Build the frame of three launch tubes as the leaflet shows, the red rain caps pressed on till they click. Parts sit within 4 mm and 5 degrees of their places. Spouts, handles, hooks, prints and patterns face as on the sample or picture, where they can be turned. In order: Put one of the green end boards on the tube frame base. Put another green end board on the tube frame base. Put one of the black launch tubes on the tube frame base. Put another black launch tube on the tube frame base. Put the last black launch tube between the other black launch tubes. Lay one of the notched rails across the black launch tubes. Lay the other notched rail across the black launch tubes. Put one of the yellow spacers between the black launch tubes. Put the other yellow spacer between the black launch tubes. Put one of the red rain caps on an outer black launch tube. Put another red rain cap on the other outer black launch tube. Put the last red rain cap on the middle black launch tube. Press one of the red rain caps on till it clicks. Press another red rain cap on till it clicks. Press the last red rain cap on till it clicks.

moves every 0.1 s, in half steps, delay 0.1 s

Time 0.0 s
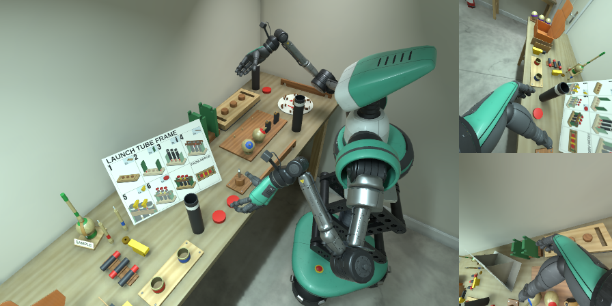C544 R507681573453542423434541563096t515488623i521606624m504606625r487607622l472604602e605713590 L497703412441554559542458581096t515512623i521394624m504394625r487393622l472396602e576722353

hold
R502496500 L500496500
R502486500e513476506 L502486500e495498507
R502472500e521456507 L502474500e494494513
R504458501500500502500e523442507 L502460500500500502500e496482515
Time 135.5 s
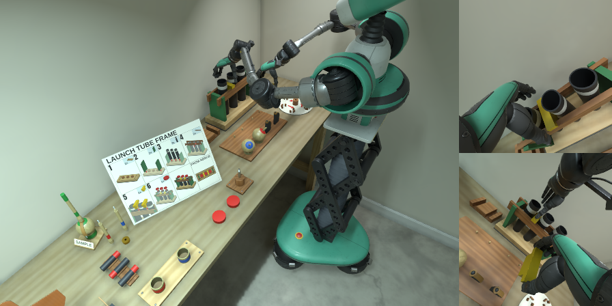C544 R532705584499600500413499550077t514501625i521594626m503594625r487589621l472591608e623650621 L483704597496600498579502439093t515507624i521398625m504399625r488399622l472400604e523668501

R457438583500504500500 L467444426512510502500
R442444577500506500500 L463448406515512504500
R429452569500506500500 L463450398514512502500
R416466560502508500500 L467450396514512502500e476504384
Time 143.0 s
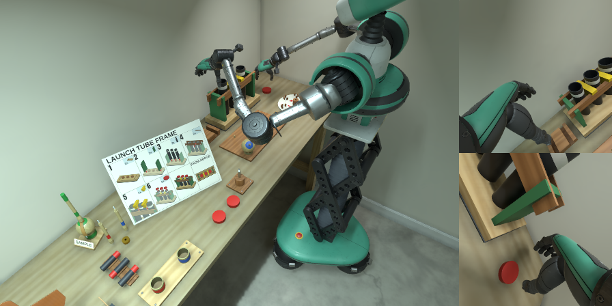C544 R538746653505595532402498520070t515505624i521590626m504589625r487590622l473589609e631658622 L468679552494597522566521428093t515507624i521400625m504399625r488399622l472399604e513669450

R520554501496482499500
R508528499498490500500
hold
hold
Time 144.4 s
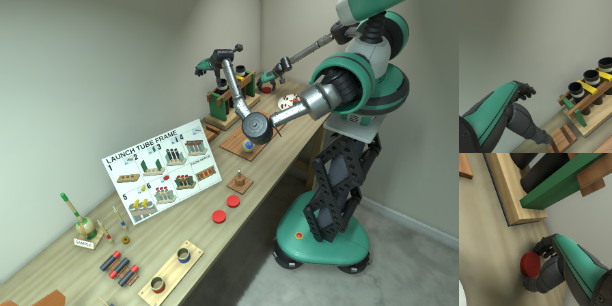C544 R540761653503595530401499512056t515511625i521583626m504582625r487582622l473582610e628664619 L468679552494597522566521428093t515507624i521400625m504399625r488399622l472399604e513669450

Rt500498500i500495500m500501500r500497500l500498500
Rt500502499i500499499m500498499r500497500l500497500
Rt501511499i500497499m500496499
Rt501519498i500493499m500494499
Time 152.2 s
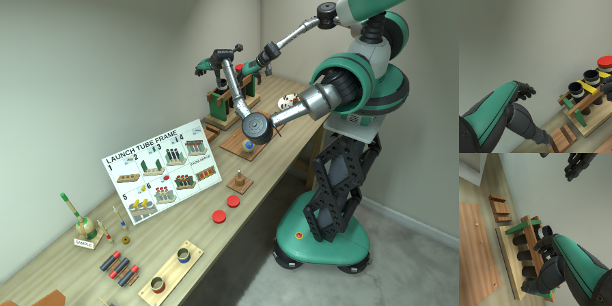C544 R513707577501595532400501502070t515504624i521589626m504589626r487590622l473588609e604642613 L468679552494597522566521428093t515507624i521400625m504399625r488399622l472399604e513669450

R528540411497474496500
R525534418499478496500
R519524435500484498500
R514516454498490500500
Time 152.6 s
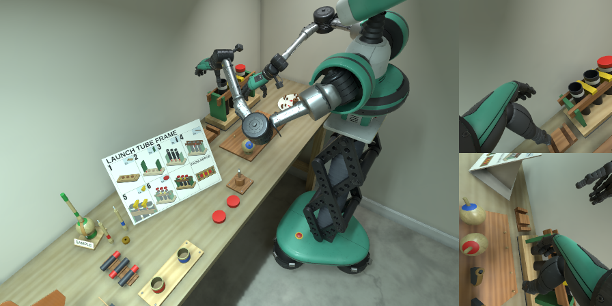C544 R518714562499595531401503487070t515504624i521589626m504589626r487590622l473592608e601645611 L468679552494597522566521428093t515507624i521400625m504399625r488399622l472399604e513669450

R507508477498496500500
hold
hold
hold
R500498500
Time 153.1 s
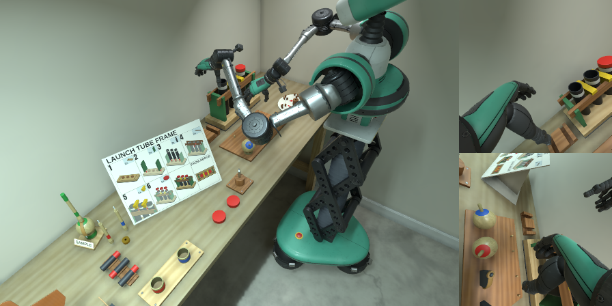C544 R519715557498595530401503484070t515504624i521589626m504589626r487590622l473592608e599646609 L468679552494597522566521428093t515507624i521400625m504399625r488399622l472399604e513669450

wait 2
B499505502
B498514505
B497525508
B496534511
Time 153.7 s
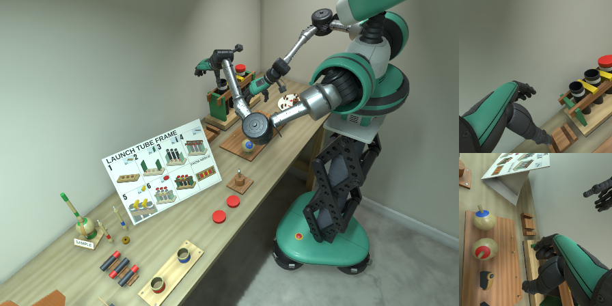C544 R518715556497595530401502483070t515504624i521589626m504589626r487590622l473592608e597646607 L467679550494597522566520428093t515507624i521400625m504399625r488399622l472399604e512669447

B495541513
B495545515
L497500496502500500500 B494547516
B494547516
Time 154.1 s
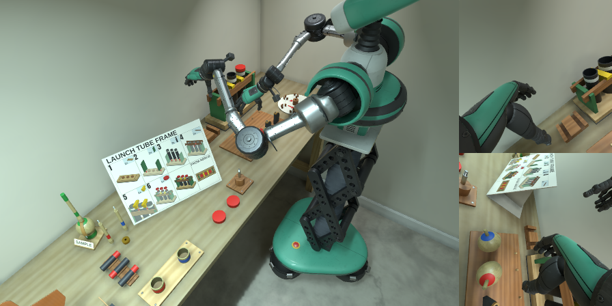C544 R508715537496595530402503480070t515504624i521589626m504589626r487590622l473592608e586646592 L457679530493597522569521430093t515507624i521400625m504399625r488399622l472399604e507669430

B494545515
B495539513
B496532511
L503498504 B497523508
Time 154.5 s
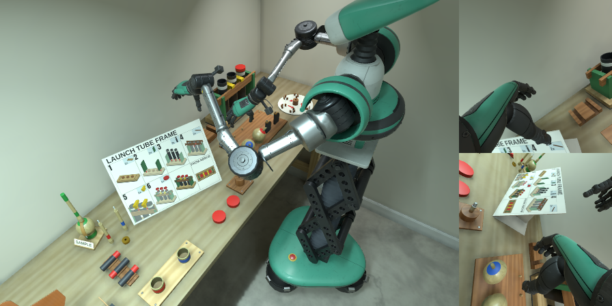C544 R498715516495595530403503476070t515504624i521589626m504589626r487590622l473592608e573646575 L447679506492597522572521434093t515507624i521400625m504399625r488399622l472399604e501669408

B499513504
B500507506
B500512517
R503500506 B499525533
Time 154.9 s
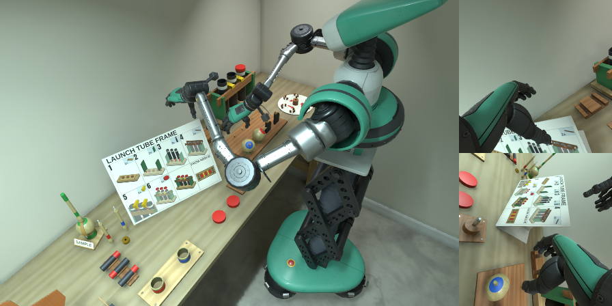C544 R494715508495595530403503474070t515504624i521589626m504589626r487590622l473592608e568646568 L444679497492597522573521435093t515507624i521400625m504399625r488399622l472399604e499669400

B499535545
B499538548
B499532542
B500521527
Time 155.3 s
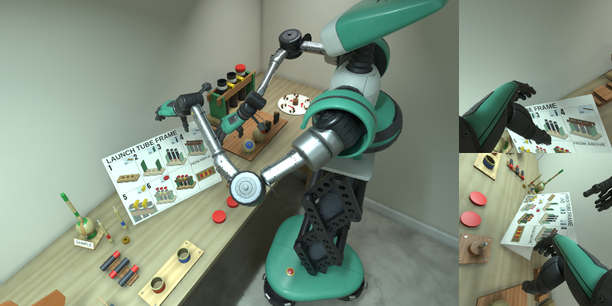C544 R485716486491595529407502463070t515504624i521589626m504589626r487590622l473592608e552646554 L436679470489597521580521443093t515507624i521400625m504399625r488399622l472399604e502669380

hold
hold
hold
hold
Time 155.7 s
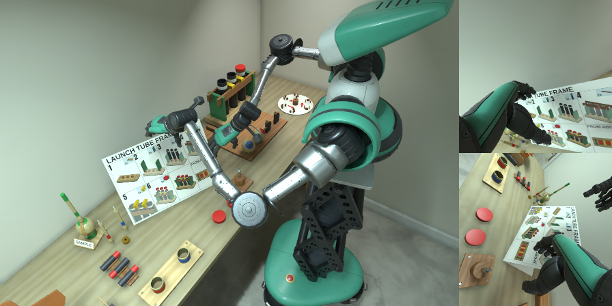C544 R481715476490595529409503459070t515504624i521590626m504589626r487590622l473592608e545646547 L433679457488597521582521447093t515507624i521400625m504399625r488399622l472399604e504669370

hold
hold
L499500492
hold
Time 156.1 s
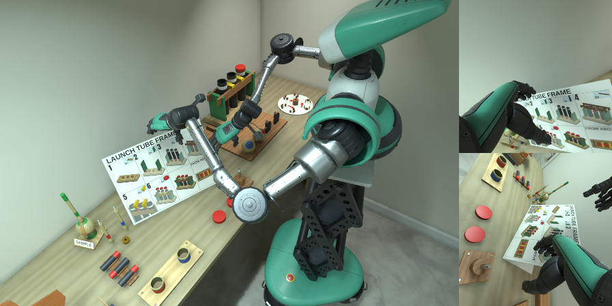C544 R481716476490595529409503459070t515504624i521590626m504589626r487590622l473592608e545646548 L433679458488597521582521447093t515507624i521400625m504399625r488399622l472399604e504669371

hold
hold
R500510484500494502500
R497522462498486502500
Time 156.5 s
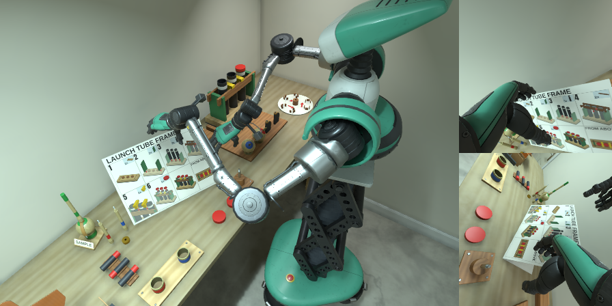C544 R481715477490595529409502459070t515504624i521590626m504589626r487590622l473592608e545646547 L434679459488597520582521447093t515507624i521400625m504399625r488399622l472399604e504669371

R498538442499476504500
R498548430499470506500
R501558419499466506500
R502562415497464505500
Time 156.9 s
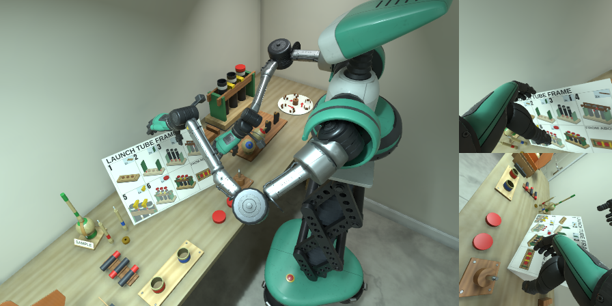C544 R480722466483595526416500446070t515504624i521590626m504589626r487590622l473592608e542651542 L433679458488597520582521447093t515507624i521400625m504399625r488399622l472399604e504669371

R500566411497462505500
R496566412499460504500
R490566413500460502500
R484566415500460500500e487538425
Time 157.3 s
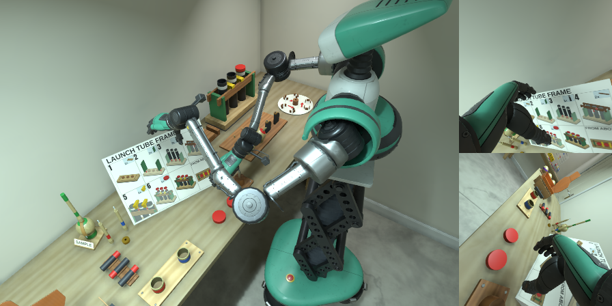C544 R480736448474595520433497426070t515504624i521590626m504589626r487590622l473592608e538658530 L433679458488597520582521447093t515507624i521400625m504399625r488399622l472399604e504669371

R477564422500462498500e498552426
R474560433500466498500e506556426
R476546447500474498500e502530429
R481532462500482498500e491484433
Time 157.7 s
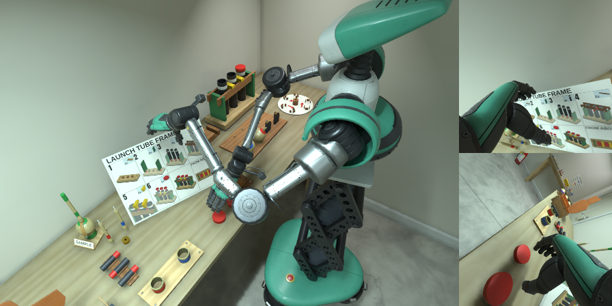C544 R475749432471595514455499411070t515504624i521590626m504589626r487590622l472592608e536667514 L433679458488597520582521447093t515507624i521400625m504399625r488399622l472399604e503669371

R487514482500490500500e488470455
R492502497e494482483
hold
R500500502
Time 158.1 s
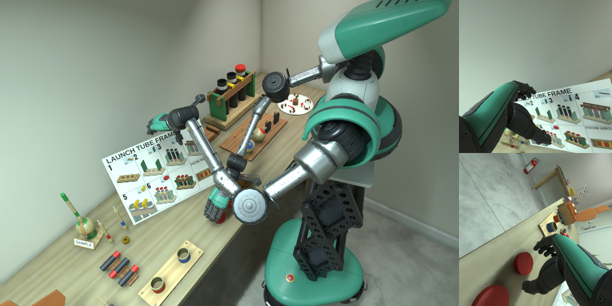C544 R473754427471595511463500407070t515504624i521590626m504589626r487590622l472592608e534664505 L433679458488597521582521447093t515507624i521400625m504399625r488399622l472399604e503669371

hold
hold
hold
hold
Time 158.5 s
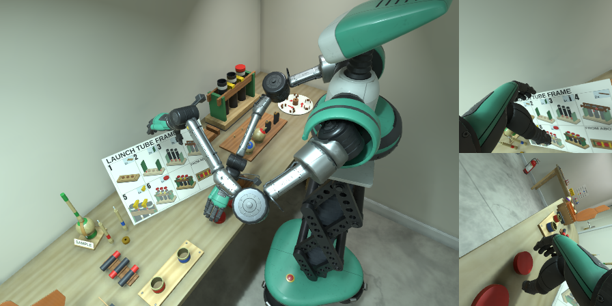C544 R473754427471595511463500407070t515504624i521590626m504589626r487590622l472592608e534664505 L433679458488597520582521447093t515507624i521400625m504399625r488399622l472399604e504669371

hold
R500500500
R500500498
hold
hold
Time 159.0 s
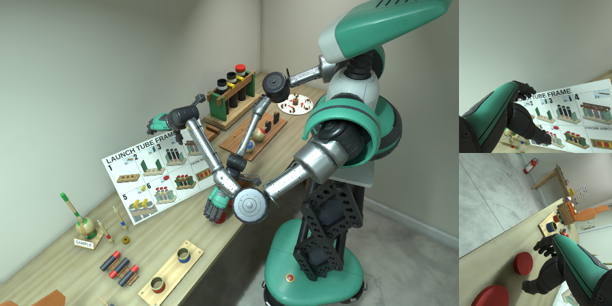C544 R473754427471595511463500407070t515504624i521590626m504589626r487590622l472592608e535664504 L433679458488597520582521447093t515507624i521400625m504399625r488399622l472399604e504669371

hold
R500506498
R499516496
R501526494
R501530494t500502500i500499500m500497500r500497500l500497501
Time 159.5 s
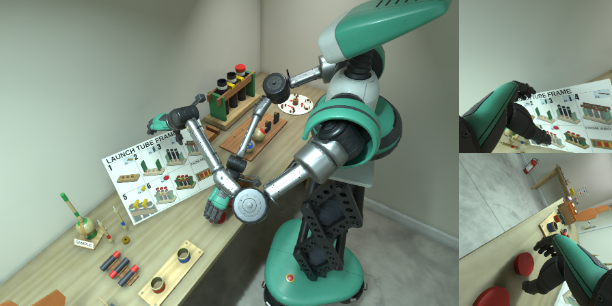C544 R472755426471595511463500407070t515504624i521590626m504589626r487590622l472592608e535665503 L433679458488597520582521447093t515507624i521400625m504399625r488399622l472399604e504669371

R499528496t500508500i500494500m500492500r500492500l500492501
R498520498t500512500i500490500m500488500r500488500l500488501
Rt500511500i500490500m500488500r500489500l500489500
Rt500508500i500491500m500495500r500495500l500498499
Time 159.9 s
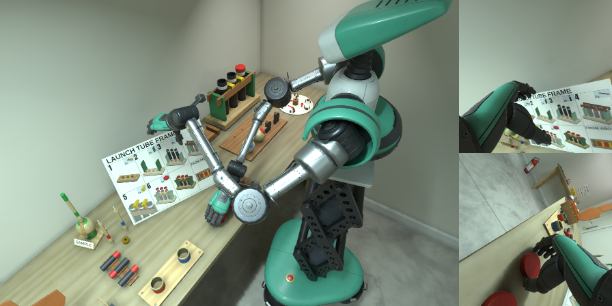C544 R472761425471595511463500407057t515511625i521584626m504582626r487582622l473583610e535666498 L433679458488597520582521447093t515507624i521400625m504399625r488399622l472399604e504669371

Rt500497500i500495500m500500499r500497500l500498499
R502502502t500502499i500499499m500498499r500497500l500497500
Rt501510499i500496499m500495499
R500500502t501518498i500493499m500494499
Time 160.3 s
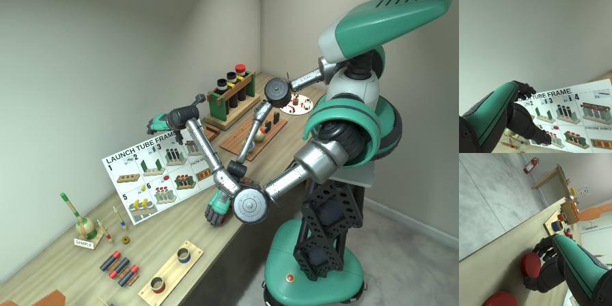C544 R472761425471595511463499407053t515511625i521579626m504579625r488575622l473577609e535666497 L433679458488597520582521447093t515507624i521400625m504399625r488399622l472399604e504669371

R502492502t501519497i500491499
R503482506t501519497i500489499m500491498r500499500l500499500
R510468515498504502500r500498500l500498500e497496551
R518454528494508503500e504512586
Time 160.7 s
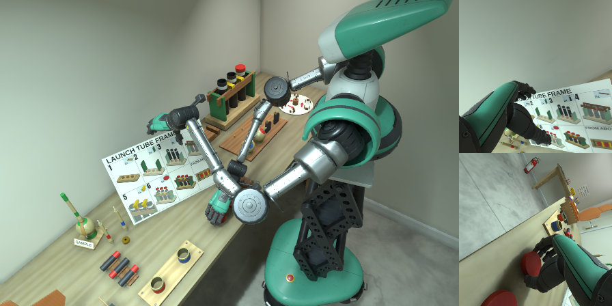C544 R473760426471595511463500407049t516515624i521580625m504578625r488573622l473575609e535665499 L433679458488597520582521447093t515507624i521400625m504399625r488399622l472399604e504669371

R529442548490514503500t500518497e519526619
R538438567489516506500e528518629
R544438581487518508500
R550444586487518506500
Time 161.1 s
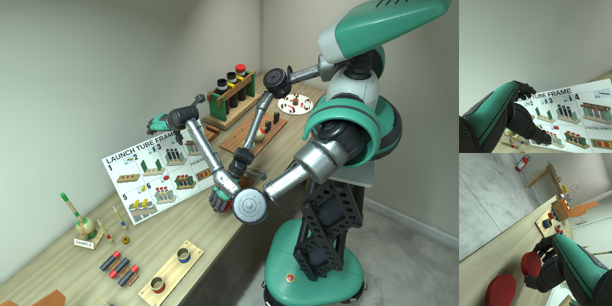C544 R478749435469595508455493411049t515515624i521579625m504578625r488572622l473573609e538668521 L433679458488597521582521447093t515507624i521400625m504399625r488399622l472399604e504669371

R553450589487520506500
R553454591487520506500
R555456591486518504500e593524600
R555458591486516502500e625554587
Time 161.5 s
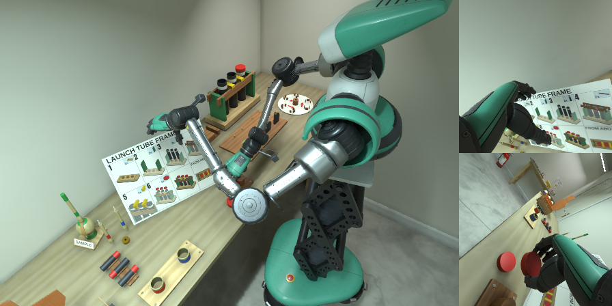C544 R488737453464593504444482419049t515515624i521579625m504578625r488572622l473573609e551670545 L433679458488597521582521447093t515507624i521400625m504399625r488399622l472399604e504669371

R556462593488516504500e647564570
R554464597490516503500e646542558
R554462597492516503500e631504554
R554466595492514501500e617474554
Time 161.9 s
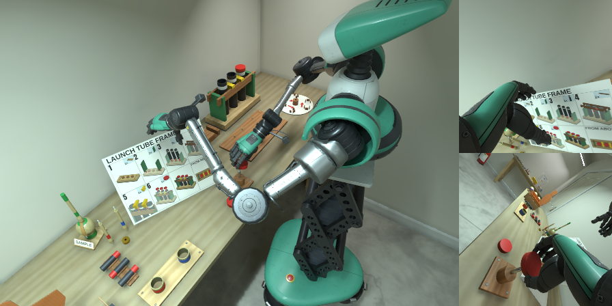C544 R498728472461592500436473428049t515515624i521579625m504578625r488572622l473573609e578680561 L433679458488597521582521447093t515507624i521400625m504399625r488399622l472399604e504669371

R554466595492514501500
R552468596492512501500
R552468598492512499500
R552468598492512499500
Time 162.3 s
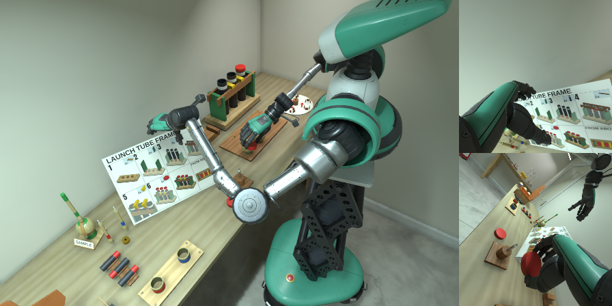C544 R509721492459591499430468437049t515515624i521579625m504578625r488572622l473573609e601670571 L433679458488597521582521447093t515507624i521400625m504399625r488399622l472399604e504669371

R552468598494510499500
R550470598496508499500
R548472600498508498500
R547474602500508498500
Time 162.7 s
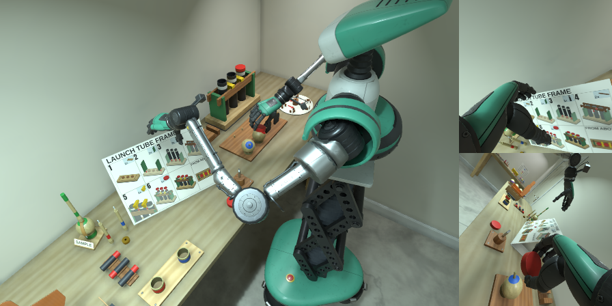C544 R520714512459591497426465443049t515515624i521579625m504578625r488572622l473573609e621650575 L433679458488597521582521447093t515507624i521400625m504399625r488399622l472399604e504669371

R545478605499508496500
R543478605499508496500
R539480606501506496500
R533482606503502495500
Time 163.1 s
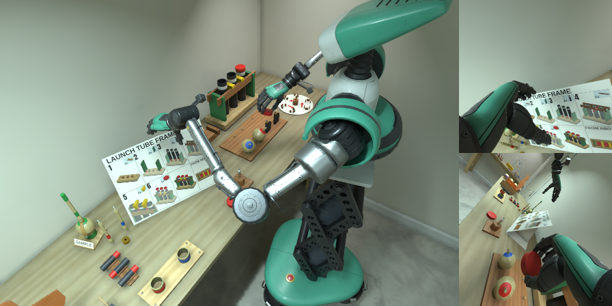C544 R530709533461592499422466448049t515515624i521579625m504578625r488572622l473573609e633626570 L433679458488597520582521447093t515507624i521400625m504399625r488399622l472399604e504669371

R523484606505502495500
R511486608505502493500
R493486608505502493500
R474486605507500493500
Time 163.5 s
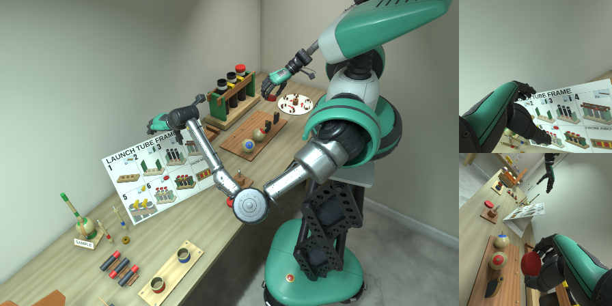C544 R535706555464593502420470448049t515515624i521579625m504578625r488572622l473573609e628608565 L433679458488597520582521447093t515507624i521400625m504399625r488399622l472399604e504669371

R453486594509500493500e428478506
R433484580509498493500e412482506
R414482565511498492500e404488505
R400478552511498494500e403494500
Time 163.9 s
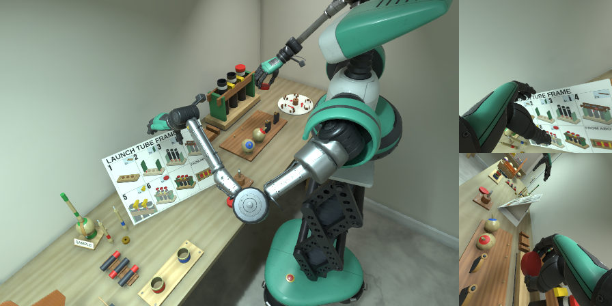C544 R527703575470595506419478446049t515515624i521579625m504578625r488572622l473573609e613603566 L433679458488597520582521447093t515507624i521400625m504399625r488399622l472399604e504669371

R395478541511498494500e398496492
R393480531513498492500e395500485
R390478526513496492500e398504480
R390480522513496494500
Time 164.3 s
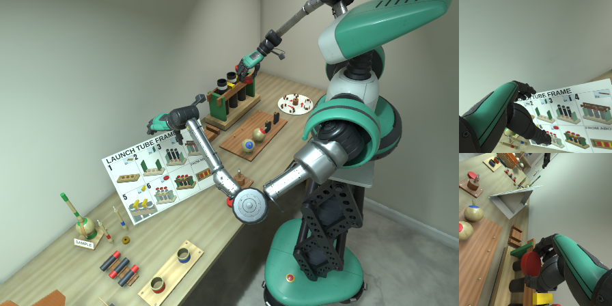C544 R506699585475596513419487443049t515515624i521579625m504578625r488572622l473573609e591602565 L433679458488597520582521447093t515507624i521400625m504399625r488399622l472399604e503669371

R394488519513496494500
R401496516513498494500e421534481
R423502511512498496500e451540497
R447504511510498499500e474536504
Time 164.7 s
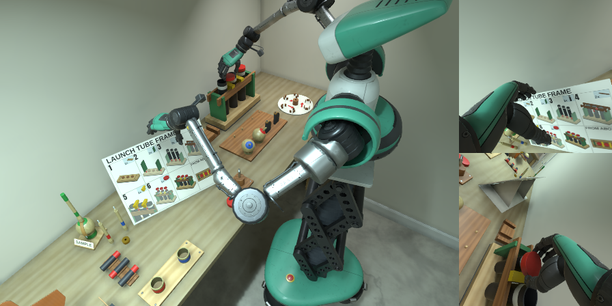C544 R484697588480596520420496440049t515515624i521579625m504578625r488572622l473573609e571606560 L433679458488597520582521447093t515507624i521400625m504399625r488399622l472399604e504669371

R475502510e488522504
Re498508502
hold
hold
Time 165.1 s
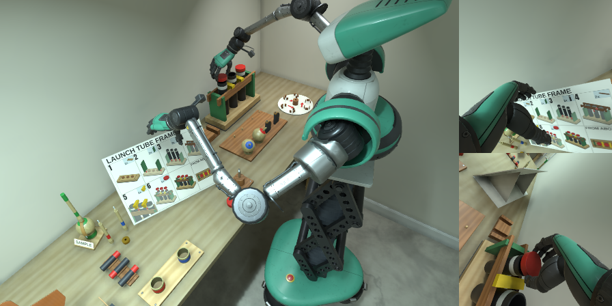C544 R477698590481595524421499439049t515515624i521579625m504578625r488572622l473573609e567611560 L433679458488597520582521447093t515507624i521400625m504399625r488399622l472399604e504669371

hold
hold
hold
R502500502497500505500
R505502503491500511500
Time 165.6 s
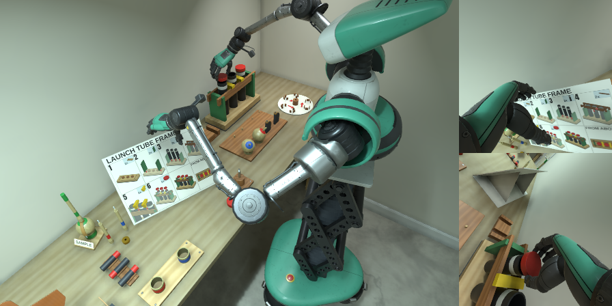C544 R477698590481595524421499439049t515515624i521579625m504578625r488572622l473573609e567611560 L433679458488597520582521447093t515507624i521400625m504399625r488399622l472399604e504669371

R509504505484500518500
R509504507483500521500e535528531
R509508507484500518500i499489499m501490498e527524522
R505508505488500516500e514520514
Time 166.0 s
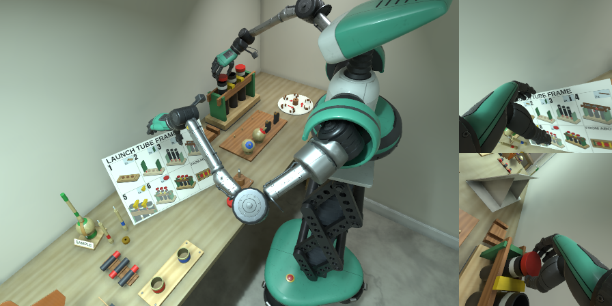C544 R478698590470594516422485439049t515515624i521579625m504578625r488572622l473573609e573615566 L433679458488597520582521447093t515507624i521400625m504399625r488399622l472399604e504669371

R502510502
R500512500
R498510498
R495506497
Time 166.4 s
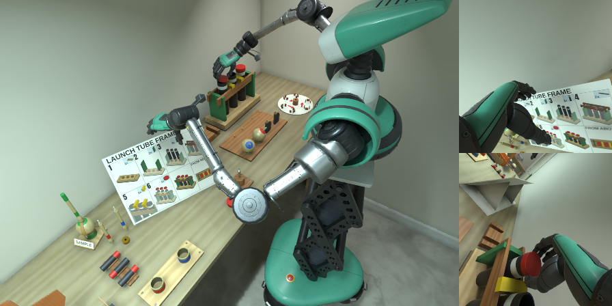C544 R478700591464593511423477440049t515515624i521579626m504578625r488572622l473573609e575619568 L433679458488597520582521447093t515507624i521400625m504399625r488399622l472399604e504669371

R495502495
R495500495504500497500
R495502495507500491500
R493502495510500484500
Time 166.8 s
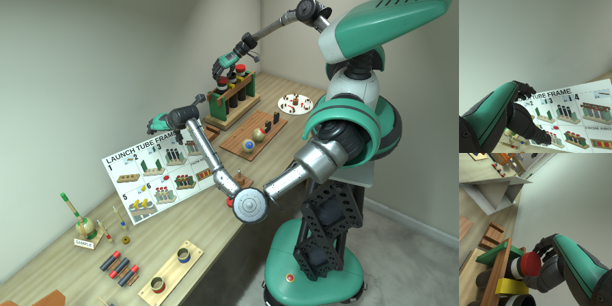C544 R477701590464593511423478440049t515515624i521579626m504578625r488572622l473573609e574619567 L433679458488597520582521447093t515507624i521400625m504399625r488399622l472399604e503669371

R493502495514500482500
R493502495516500482500
R498504498512500486500
R500506500507500491500e491496491
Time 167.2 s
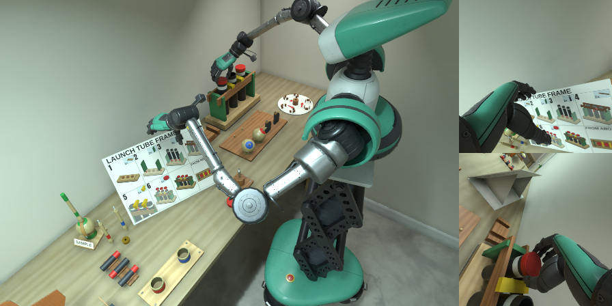C544 R476703590477595521421494439049t515515624i521579626m504578625r488572622l473573609e566614561 L433679458488597520582521447093t515507624i521400625m504399625r488399622l472399604e503669371

R502506502503500495500
R504504501
hold
R500500500
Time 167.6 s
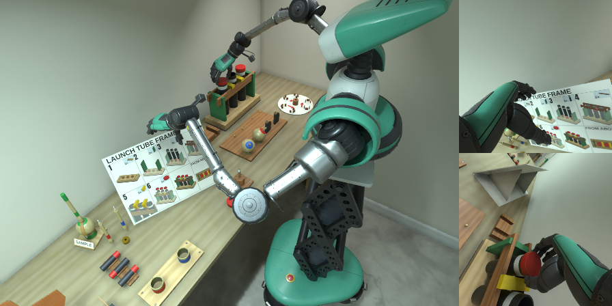C544 R477704590480595523421498439049t515515624i521579626m504578625r488572622l473573609e566615561 L433679458488597520582521447093t515507624i521400625m504399625r488399622l472399604e504669371

hold
hold
hold
R502500500
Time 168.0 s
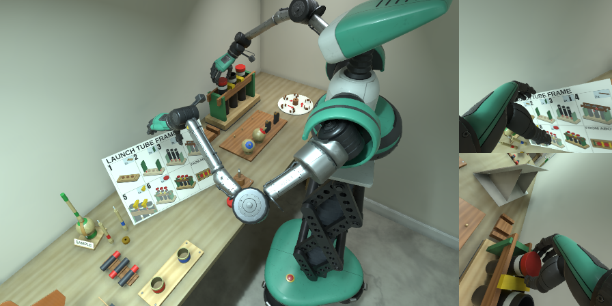C544 R477704590480595523421498439049t515515624i521579626m504578626r488572622l473573609e566615561 L433679458488597520582521447093t515507624i521400625m504399625r488399622l472399604e504669371

hold
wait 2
R500500500
R500500500500500498500
R502502500t500514498i499492499m500493498
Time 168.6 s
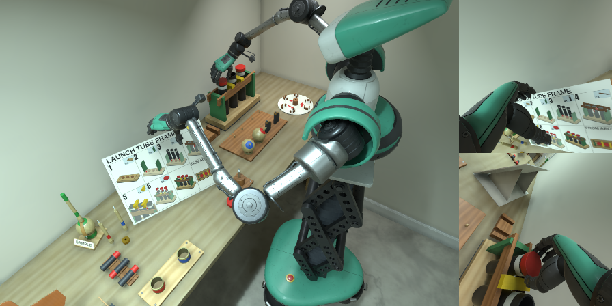C544 R477704590480595523421498439049t515515624i521579626m504578626r488572622l473573609e566615561 L433679458488597520582521447093t515507624i521400625m504399625r488399622l472399604e504669371

R502502498t500505500i500497500m500498500
R502504498t500499500i500501500m500501500r500501500l500501500
Rt500499500m500501500r500502500l500502500
R500500500t500499500i500502500m500502500r500503500l500503500
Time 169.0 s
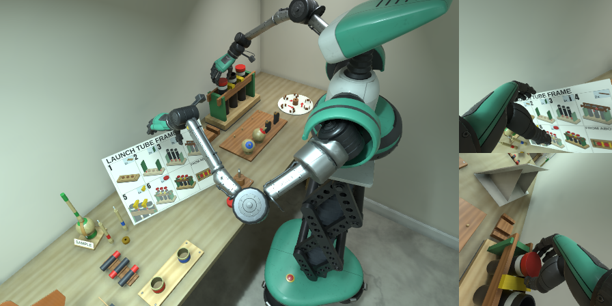C544 R477704590480595523421498439052t515513624i521580626m504579626r488572622l473574609e565615561 L433679458488597520582521447093t515507624i521400625m504399625r488399622l472399604e504669371

R500490500t500498500i500503500m500502500r500503500l500503500
R502476500498500500500t501495500i500506500m500506500r500507500l500507500
R504458499495500505500t501495500m500506500r500512500l500512500
R510444497489498510500t500499500i500501500m500502500r500508500l500506500
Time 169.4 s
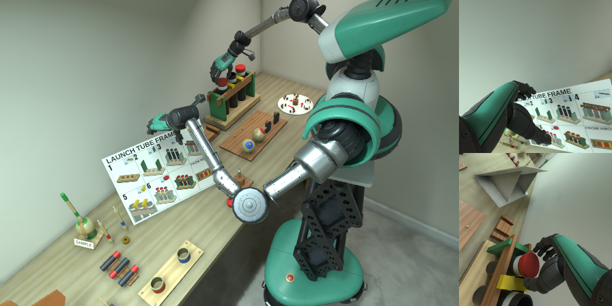C544 R477701590480596522421497439060t515509624i521585626m504583626r488578622l473580610e566614560 L433679458488597520582521447093t515507624i521400625m504399625r488399622l472399604e504669371

R523436491480496515500t500496500i500504500m500505500r500509500l500505500e556484524
R538438483474494518500l500503500
R553454472471492522500e583492533
R563470461469492525500l500503499e585494528
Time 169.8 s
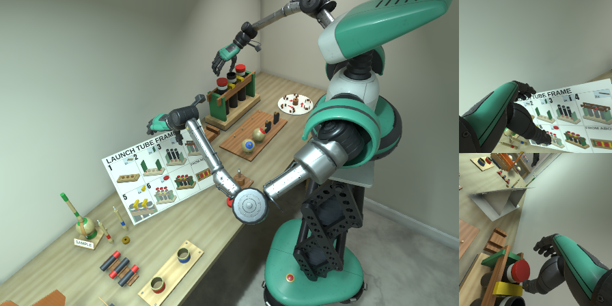C544 R482689586469595508424480438069t515505624i521589626m504589626r487589622l473589609e576610565 L433679458488597520582521447093t515507624i521400625m504399625r488399622l472399604e504669371

R572492451469492525500e597510531
R577508443469492525500e604534536
R580524436471492526500e606554534
R579534432471492526500
